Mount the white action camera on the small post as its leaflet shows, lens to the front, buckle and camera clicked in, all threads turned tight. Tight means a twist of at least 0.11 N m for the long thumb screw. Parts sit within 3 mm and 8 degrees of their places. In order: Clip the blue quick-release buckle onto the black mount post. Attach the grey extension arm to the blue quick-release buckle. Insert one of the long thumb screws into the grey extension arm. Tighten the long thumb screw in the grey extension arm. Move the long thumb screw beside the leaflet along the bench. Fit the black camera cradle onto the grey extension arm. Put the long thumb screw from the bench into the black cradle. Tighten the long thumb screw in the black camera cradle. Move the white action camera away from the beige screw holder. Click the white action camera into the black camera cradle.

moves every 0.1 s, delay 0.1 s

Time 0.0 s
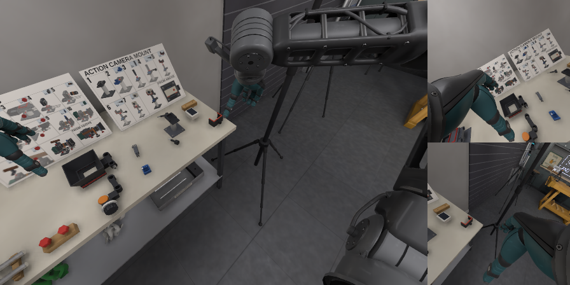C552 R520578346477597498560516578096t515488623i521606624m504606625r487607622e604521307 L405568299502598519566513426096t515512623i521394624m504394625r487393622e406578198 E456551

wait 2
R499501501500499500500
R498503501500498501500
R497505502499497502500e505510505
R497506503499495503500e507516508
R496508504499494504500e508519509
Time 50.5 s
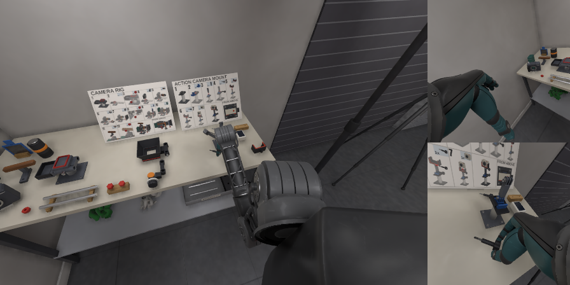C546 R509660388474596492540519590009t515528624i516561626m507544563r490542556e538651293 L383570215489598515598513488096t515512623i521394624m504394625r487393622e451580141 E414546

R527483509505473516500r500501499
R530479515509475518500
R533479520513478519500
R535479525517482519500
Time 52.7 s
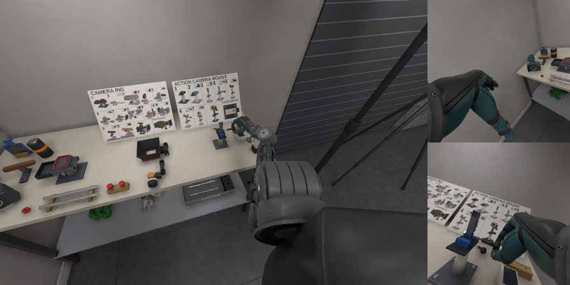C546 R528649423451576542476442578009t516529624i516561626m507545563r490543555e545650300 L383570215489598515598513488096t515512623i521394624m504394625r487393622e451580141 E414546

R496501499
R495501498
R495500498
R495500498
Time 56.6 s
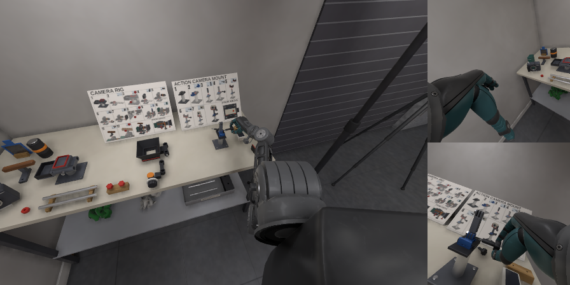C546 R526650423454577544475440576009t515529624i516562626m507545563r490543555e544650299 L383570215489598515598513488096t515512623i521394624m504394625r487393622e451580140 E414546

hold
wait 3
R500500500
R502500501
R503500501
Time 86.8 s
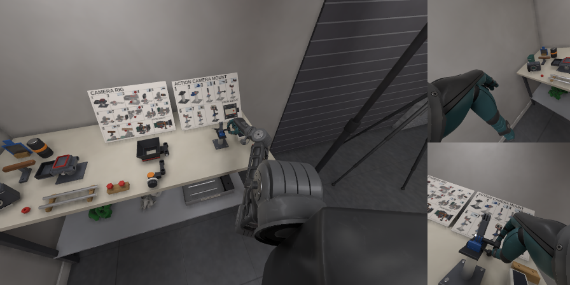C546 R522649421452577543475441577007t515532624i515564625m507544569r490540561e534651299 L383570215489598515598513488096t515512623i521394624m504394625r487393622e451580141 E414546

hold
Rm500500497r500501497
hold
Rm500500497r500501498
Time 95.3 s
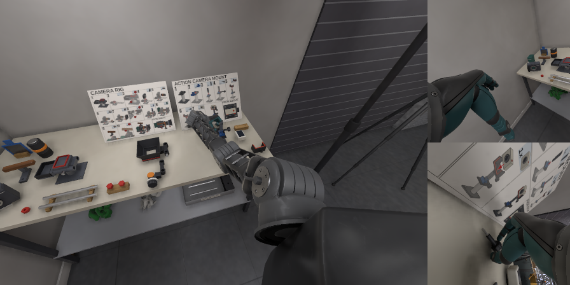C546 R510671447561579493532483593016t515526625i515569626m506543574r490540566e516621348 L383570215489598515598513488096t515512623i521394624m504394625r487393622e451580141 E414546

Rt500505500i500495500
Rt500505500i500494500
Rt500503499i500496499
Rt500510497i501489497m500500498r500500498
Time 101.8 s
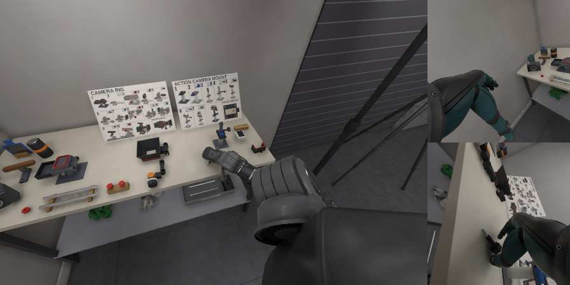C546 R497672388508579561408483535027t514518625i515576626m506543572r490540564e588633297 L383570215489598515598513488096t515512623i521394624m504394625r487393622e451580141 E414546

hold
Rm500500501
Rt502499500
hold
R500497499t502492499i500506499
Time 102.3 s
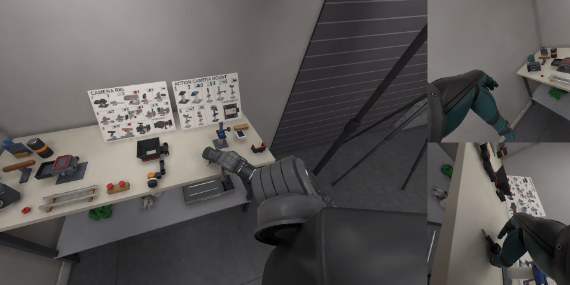C546 R497672388508579561408483535027t514518625i515576626m506544574r490540566e588633297 L383570215489598515598513488096t515512623i521394624m504394625r487393622e451580141 E414546

R499486495t502478499i500518499
R501473494499500498500t501473499i500522500
R509463498495500491500t499482500i500517500
R518460505490500483500t499493500
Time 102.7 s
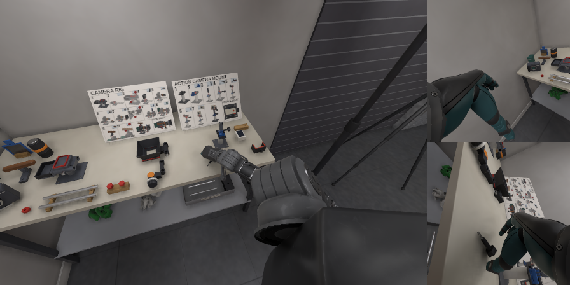C546 R497668387508579561408483535046t516505624i515588626m506544574r490540566e589631298 L383570215489598515598513488096t515512623i521394624m504394625r487393622e451580141 E414546

R525465512485500478500e507473555
R530473515482500476500t499501500i500501500e495482550
R533479516479499477500e491484546
R536482517477497479500t500501500e487489540
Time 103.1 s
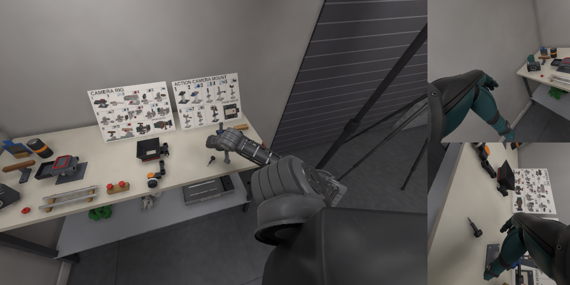C546 R506655389528583549407511535064t515492624i515600625m506544574r490540566e592622316 L383570215489598515598513488096t515512623i521394624m504394625r487393622e451580140 E414546

R540485520475495483500e486490534
R543490521472494488500e488488529
R546497521471493494500
R549502522472491501500
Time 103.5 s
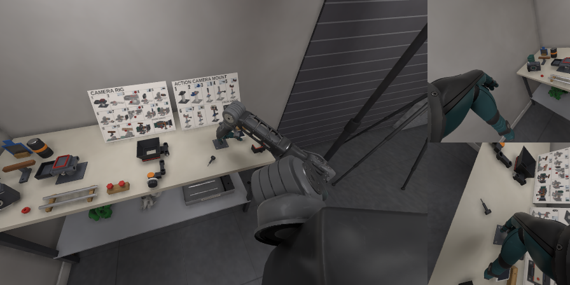C546 R524648396550584521414547518064t515494624i515600625m506544574r490540566e587618330 L383570215489598515598513488096t515512623i521394624m504394625r487393622e451580141 E414546

R550509521474489509500e501486513
R549514521477488516500e500488511
R547520519482488520500
R543523518487489523500
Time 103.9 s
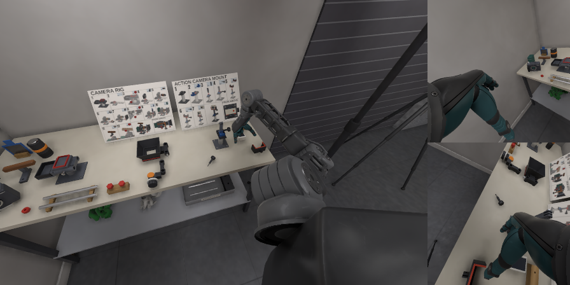C546 R541651403544590498411544491064t515494624i515600625m506544574r490540566e587612336 L383570215489598515598513488096t515512623i521394624m504394625r487393622e451580141 E414546

R537524514492490523500
R530521511495492520500
R521516508497494514500
R514511505499496509500
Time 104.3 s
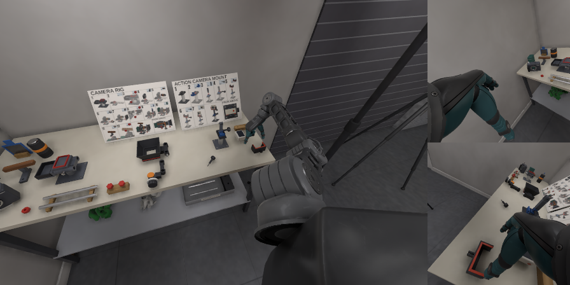C546 R558661410513598485405508470064t515494624i515600625m506544574r490540566e583611341 L383570215489598515598513488096t515512623i521394624m504394625r487393622e451580141 E414546

R507506503500498504500
hold
R500500500500500500500
hold
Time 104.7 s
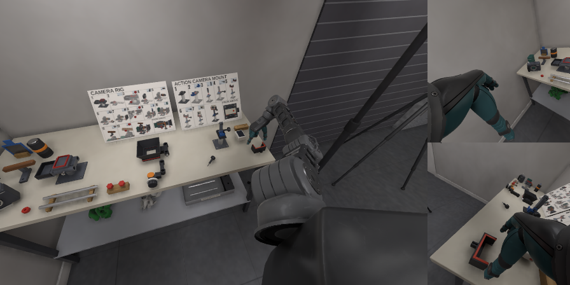C546 R561664412506598484406500467064t515494624i515600625m506544574r490540566e580610344 L383570215489598515598513488096t515512623i521394624m504394625r487393622e451580141 E414546

hold
R501501499
R506505493500499499500
R511509487500498499500
R511515486500498499500
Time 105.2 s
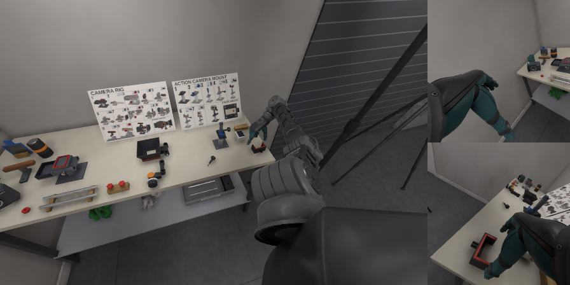C546 R562664411506599484406500466064t515494624i515600625m506544574r490540566e581610343 L383570215489598515598513488096t515512623i521394624m504394625r487393622e451580140 E414546

R506517491
R502514497
R501508499
hold
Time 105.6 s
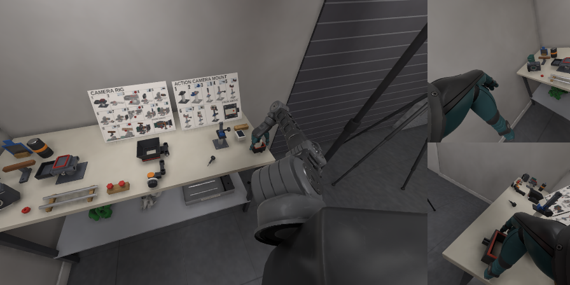C546 R565670407507598484406501465064t515494624i515600625m506544574r490540566e583612340 L383570215489598515598513488096t515512623i521394624m504394625r487393622e451580141 E414546

R500501500
hold
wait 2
Rt500506500i500497500
hold
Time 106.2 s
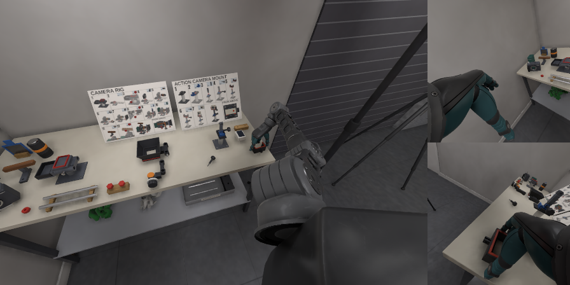C546 R565671407507598484406501465064t515494624i515600625m506544574r490540566e582613340 L383570215489598515598513488096t515512623i521394624m504394625r487393622e451580141 E414546

Rt500505500i500497500
Rt500505500i500496500
Rt500506500i500496500
Ri500496500
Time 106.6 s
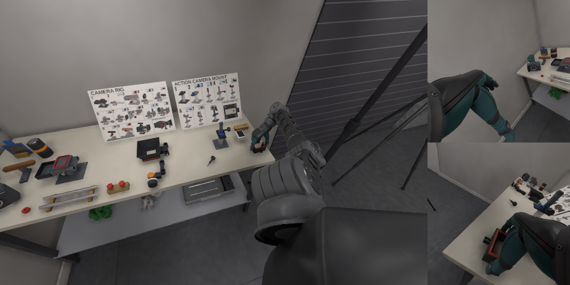C546 R565671407507598484406501465053t515501624i515595626m506544574r490540566e582613340 L383570215489598515598513488096t515512623i521394624m504394625r487393622e451580141 E414546

Rt500505500i500497500
Rt500505500i500496500
Rt500505500
Rt500501500i500501500
Rt500508500i500493500m500500499r500500499
Rt501517499i501483500m500500497r500500497
Rt501524498i502475499
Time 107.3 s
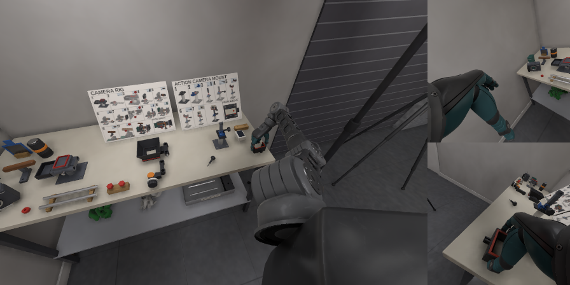C546 R565671407507598484406501465045t515508624i515591626m506544574r490540566e582613340 L383570215489598515598513488096t515512623i521394624m504394625r487393622e451580141 E414546

Ri502477499m500500497r500500497
Rt501524497i502476498m500500497r500500497
Rm500500497
Rm500500497r500500497
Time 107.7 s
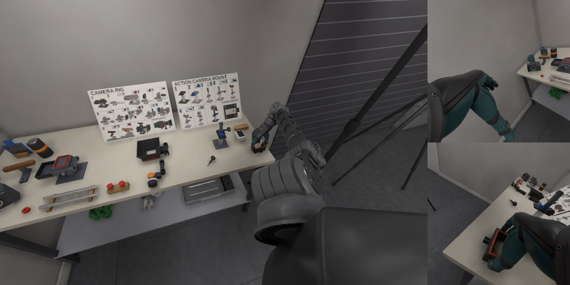C546 R565671407507598484406501465042t515509625i515589626m506544570r490540562e582613340 L383570215489598515598513488096t515512623i521394624m504394625r487393622e451580141 E414546

Rm500500497r500500497
R499492500501500500500
R498478500502500500500t502524497m500500497r500501498
R492463501507500502500
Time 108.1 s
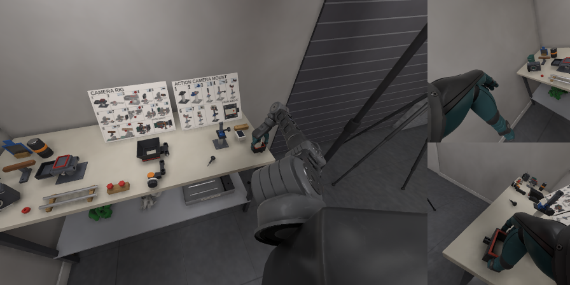C546 R565670407507599484406501465042t515509624i515589625m506544566r490540558e583613339 L383570215489598515598513488096t515512623i521394624m504394625r487393622e451580141 E414546

R483452502514500505500
R474448502521500508500m500501498r500501499
R469449501525501509500
R466452502528501510500
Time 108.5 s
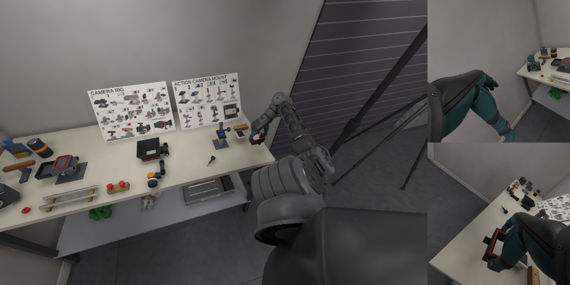C546 R559653408501600502406502465043t515509625i515589625m506544564r490542557e588614332 L383570215489598515598513488096t515512623i521394624m504394625r487393622e451580141 E414546

R464455502530501510500r499501499
R463460503531501511500
R462467503531501511500
R461475504531500511500
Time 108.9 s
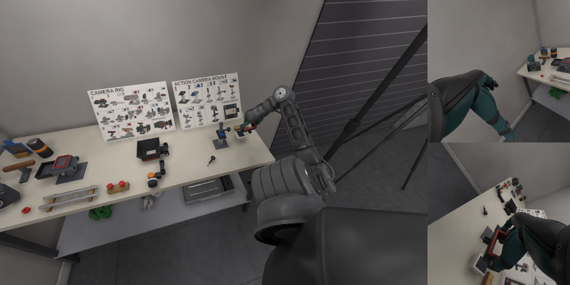C546 R546636410490592537406503467043t515509625i515589625m506545563r490543556e588623322 L383570215489598515598513488096t515512623i521394624m504394625r487393622e451580141 E414546

R461482504531500511500
R461489504531501511500
R462495505532501511500
R464501505530501510500
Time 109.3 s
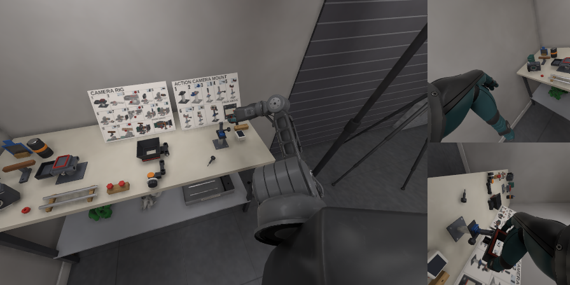C546 R527624413476561576405502469043t515509625i515589625m506545563r489543556e579635312 L383570215489598515598513488096t515512623i521394624m504394625r487393622e451580141 E414546

R468506504526500509500
R474507503521500507500
R482507503515500505500
R489505502509500503500
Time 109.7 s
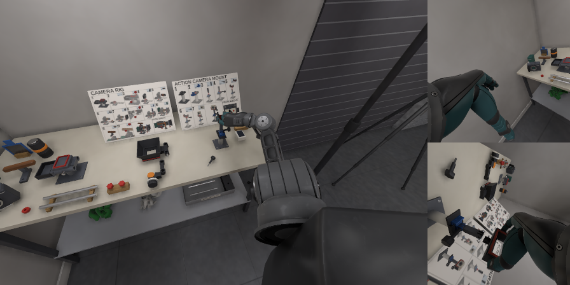C546 R515623415471529591405501470043t515509625i515589625m506545563r489543556e566645301 L383570215488598515598513488096t515512623i521394624m504394625r487393622e451580141 E414546

hold
hold
hold
hold
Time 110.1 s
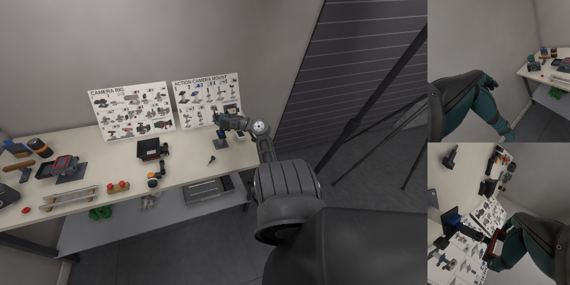C546 R511624416470518594405500470043t515509625i515589625m506545563r489543556e562647298 L383570215489598515598513488096t515512623i521394624m504394625r487393622e451580141 E414546

hold
R500500500501501500500
R500501501502502501500
R500502500502502502500
R500503500
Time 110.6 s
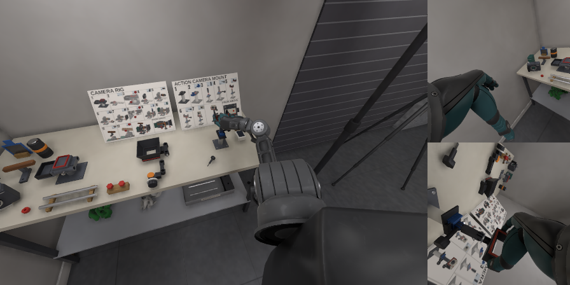C546 R511624416472516595404500471043t515509625i515589625m506545563r489543556e561647298 L383570215489598515598513488096t515512623i521394624m504394625r487393622e451580141 E414546

R500504500
R500505501
R500506500
R500506500
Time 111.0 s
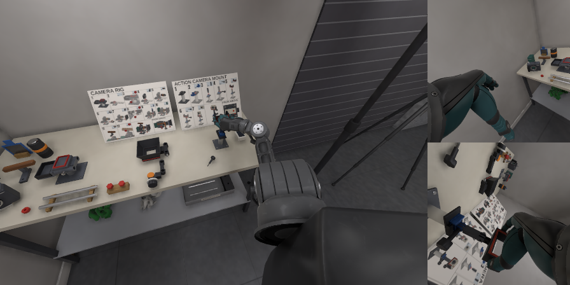C546 R511626416472515595404499472043t515509625i515589625m506545563r489543556e560647296 L383570215489598515598513488096t515512623i521394624m504394625r487393622e451580141 E414546

R500506500
R500506500
R500506500t503524497
R500506500
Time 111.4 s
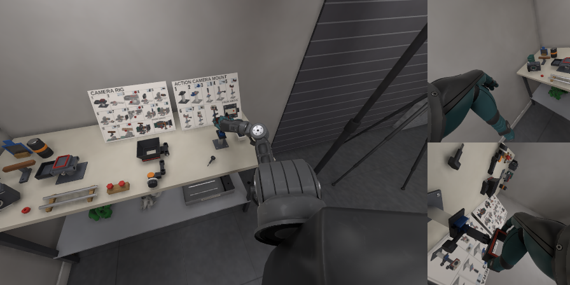C546 R511629416472515595404499472043t515509625i515589625m506545563r489543556e560648296 L383570215489598515598513488096t515512623i521394624m504394625r487393622e451580141 E414546

R500504500
R500500500
hold
hold
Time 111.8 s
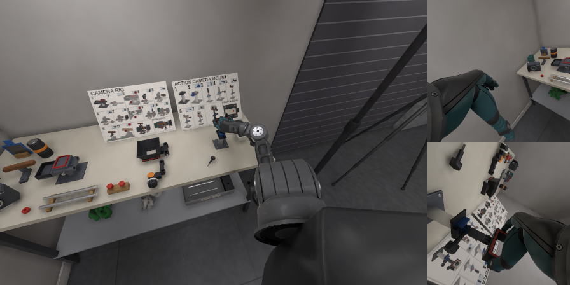C546 R511629416472515595404499472043t516509625i515589625m506545563r489543556e560648295 L383570215489598515598513488096t515512623i521394624m504394625r487393622e451580141 E414546

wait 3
R500499500
hold
R500499499
R500500499
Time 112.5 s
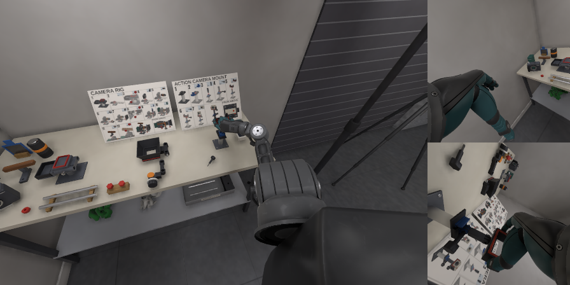C546 R511629416472515595404499472043t517509625i515589625m506545563r489543556e560648295 L383570215489598515598513488096t515512623i521394624m504394625r487393622e451580141 E414546

hold
R500501500t500525497
hold
hold
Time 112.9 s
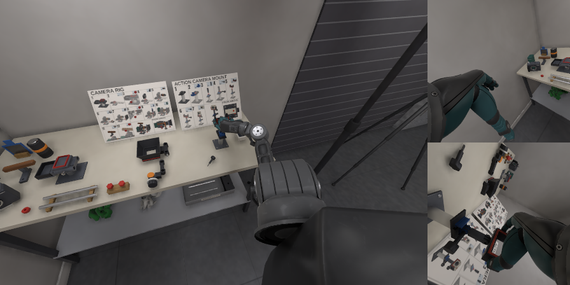C546 R511629416472515595404499472043t516509625i515589625m506545563r489543556e560648295 L383570215489598515598513488096t515512623i521394624m504394625r487393622e451580141 E414546

hold
Rt501512499i501488500
Rt501500500i500499500
Rt500498500i500502500
Rt500496500i500504500
Rt500488500i500510500m500499503r500499502
Rt500487500i500511500m500500506r501498506
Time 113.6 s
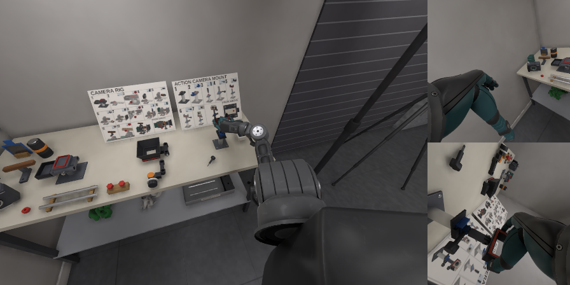C546 R511629416472515595404499472047t515506624i515592625m506545563r489543556e560648295 L383570215489598515598513488096t515512623i521394624m504394625r487393622e451580141 E414546

Rt500491500i500505500m500500506r501497507
Ri500499500m500500506r501498506
Rm500499505r500500504
Rm500499504r500500503
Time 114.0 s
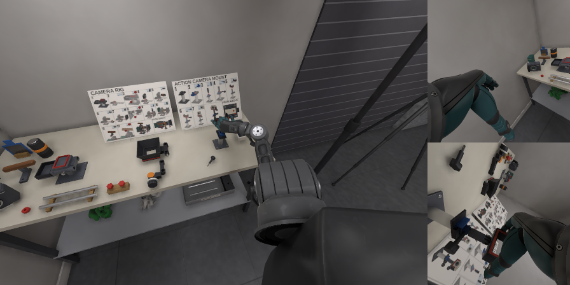C546 R511629416472515595404499472062t515494625i515598626m506544569r490540563e560648295 L383570215489598515598513488096t515512623i521394624m504394625r487393622e451580141 E414546

Rm500500503
hold
hold
R502498492
R505497484e513497484
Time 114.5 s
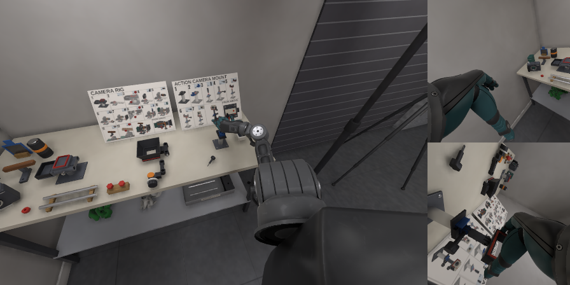C546 R511629416472515595404499472060t515494625i515595627m506544574r490540566e560648295 L383570215489598515598513488096t515512623i521394624m504394625r487393622e451580141 E414546

R508496475e527492476
R509496472e534487474
R506497480e523490481
R502499492500500500500e509495492
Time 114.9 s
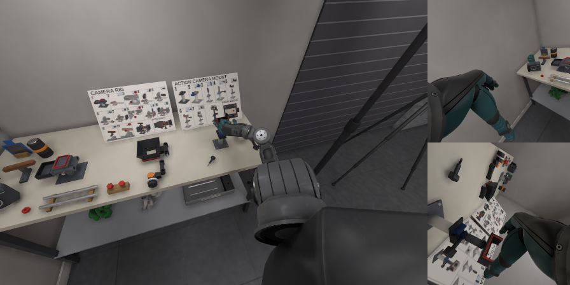C546 R514628407472515595404499472060t515494625i515595627m506544574r490540566e568645287 L383570215489598515598513488096t515512623i521394624m504394625r487393622e451580141 E414546

Re501500499
hold
hold
hold
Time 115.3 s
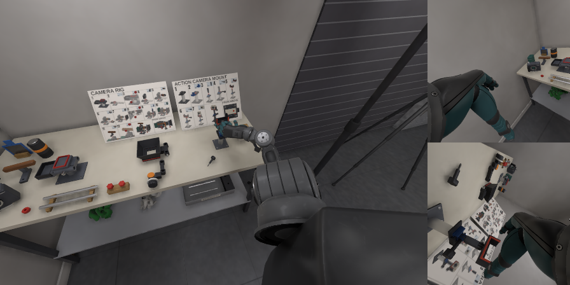C546 R514627405472515595404499472060t515494625i515595627m506544574r490540566e571644285 L383570215489598515598513488096t515512623i521394624m504394625r487393622e451580141 E414546

R498504499492500500500t500505500i500501499e519490505
R496509497483500500500t500511500i500495499e538479512
R495515494475500499500t500511500e542474520
R493519493470500499500t500510499i500497498
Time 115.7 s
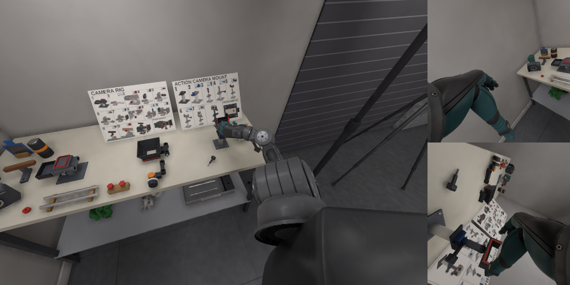C546 R514630404472526593404496472054t516499625i515593627m506544574r490540566e578640287 L383570215488598515598513488096t515512623i521394624m504394625r487393622e451580141 E414546

R490521492467503499500t500510500i500495499
R489523493467507499500t500510500i500491500
R489524493467511499500t500509500i500489500
R488525493468513499500t500502500i500490500e492502521
